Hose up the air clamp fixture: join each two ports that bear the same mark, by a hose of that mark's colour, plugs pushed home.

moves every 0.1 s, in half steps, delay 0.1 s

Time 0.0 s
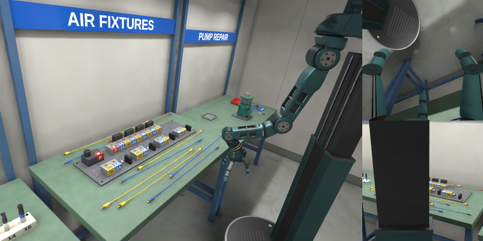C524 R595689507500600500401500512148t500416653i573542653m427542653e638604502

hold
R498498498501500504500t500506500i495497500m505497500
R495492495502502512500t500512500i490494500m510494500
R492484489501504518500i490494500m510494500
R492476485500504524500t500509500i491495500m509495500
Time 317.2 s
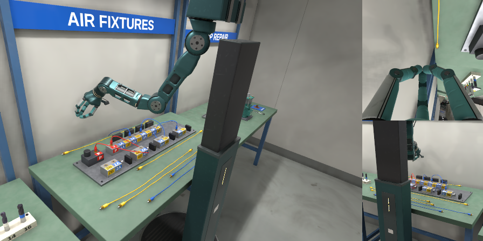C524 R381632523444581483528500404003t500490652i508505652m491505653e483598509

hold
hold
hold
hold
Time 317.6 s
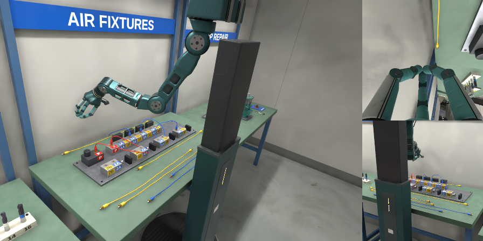C524 R381632523444581483528500404003t500490652i508505652m491505653e483598509

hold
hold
R518496495t500499500i502501500m499501499
R539496492498502498500t500493500i506504500m494503499
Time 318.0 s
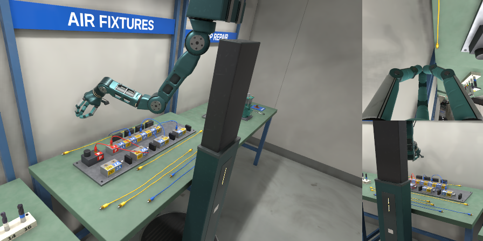C524 R381632523444581483528500404003t500490652i508505652m491505653e483598509

R568504506485512494500t500488500i511506500m489506499
R589510527470524490500t500484500i515508500m485508500
R592514559453536485500t500483500i516509501m484509501
R583514583443542480500
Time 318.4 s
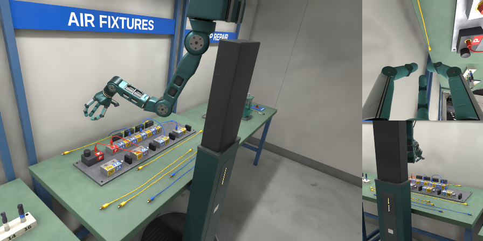C524 R396633526445581478517485403029t500476652i519511652m480511652e491602510

R575514596438546477500t500493500
R573514600438546477500i503502500
R571518599438546479500
R571522597438546479500
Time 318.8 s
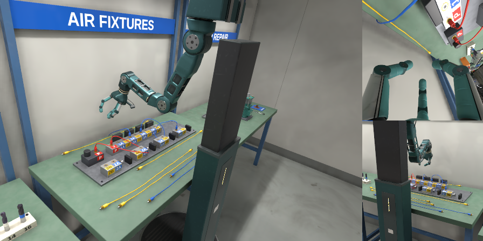C524 R412636546447575460481444419049t500467652i528516653m472516653e493601520

R567538587443544480500
R558556576451538483500
R535572545472524490500
R513574516491510495500
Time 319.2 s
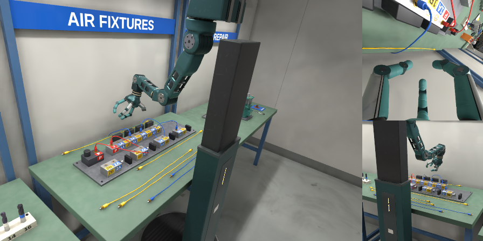C524 R424645563443564449453423456050t500467652i529517653m471517653e493597534

R502560500
R500538498
R500520500
R500510500
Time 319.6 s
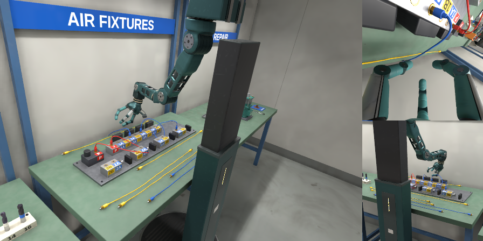C524 R425656563443564449452423458050t500467652i529517653m471517653e493597536

hold
hold
hold
hold
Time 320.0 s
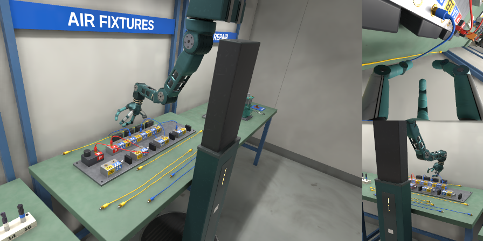C524 R425656564443565449452424457050t500467652i529517653m471517653e493597536

hold
hold
hold
hold
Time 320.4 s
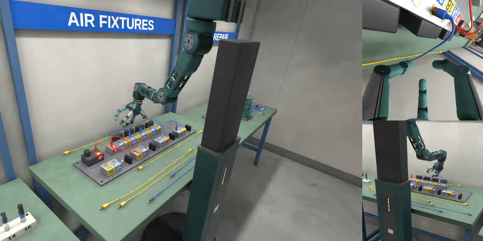C524 R425656563443565450452424457050t500467652i529517653m471517653e493597536

hold
hold
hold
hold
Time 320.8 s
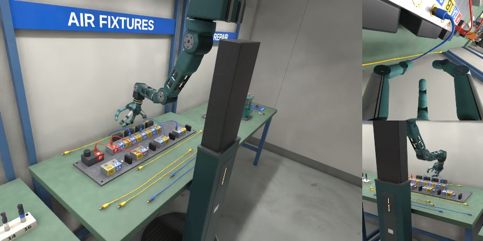C524 R425656563443565450452424457050t500467652i529517653m471517653e493597536

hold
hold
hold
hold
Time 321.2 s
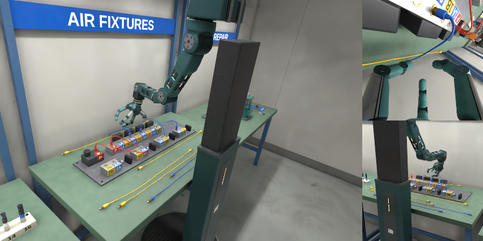C524 R425656563443565449452424457050t500467652i529517653m471517653e493597536

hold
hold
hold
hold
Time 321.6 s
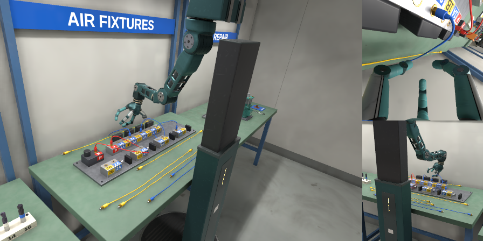C524 R425656563443565450452424457050t500467652i529517653m471517653e493597536

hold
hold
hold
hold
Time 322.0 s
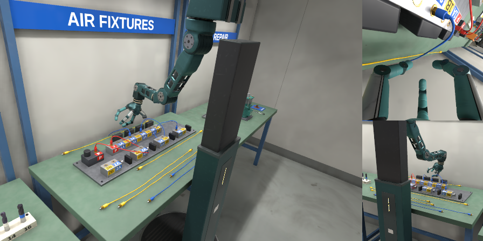C524 R425656563443565450452424457050t500467652i529517653m471517653e493597536

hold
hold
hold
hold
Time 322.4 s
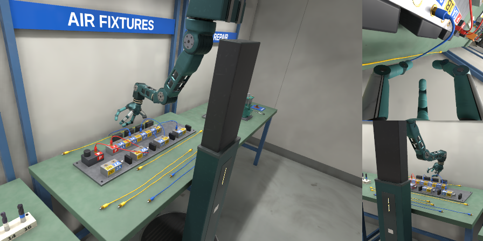C524 R425656563443565450452424457050t500467652i529517653m471517653e493597536

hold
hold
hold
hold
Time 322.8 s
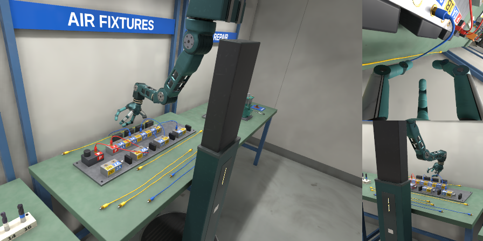C524 R425656563443565450452424457050t500467652i529517653m471517653e493597536

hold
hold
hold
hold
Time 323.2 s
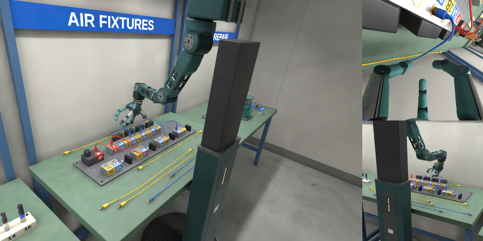C524 R425656563443565450452424457050t500467652i529517653m471517653e493597536

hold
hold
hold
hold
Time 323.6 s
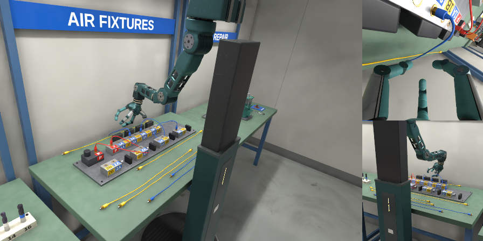C524 R425656563443565450452424457050t500467652i529517653m471517653e493597536

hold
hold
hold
R495506491503500495500
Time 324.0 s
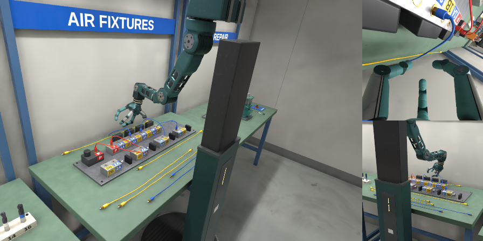C524 R425656563443565450452424457050t500467652i529517653m471517653e493597536

R487512484507498491500
R482518474510498486500
R480522473514500484500
R480526471512500486500
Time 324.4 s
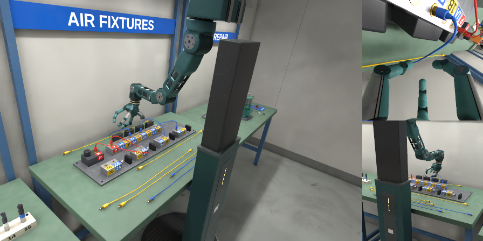C524 R422659560448571453447430453050t500467652i529517653m471517653e491597534

R478528471509500491500
R475528469505500493500
R477524469505500495500
R477518469504500497500
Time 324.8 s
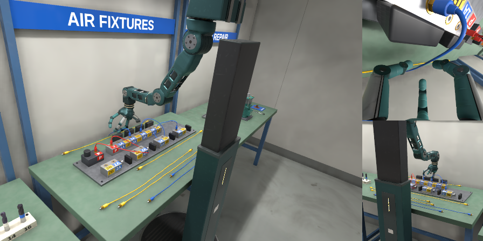C524 R418665553453577457442437449050t500467652i529517653m471517653e487596531

R478512471502500498500
R478506473
R480502477
R490502485
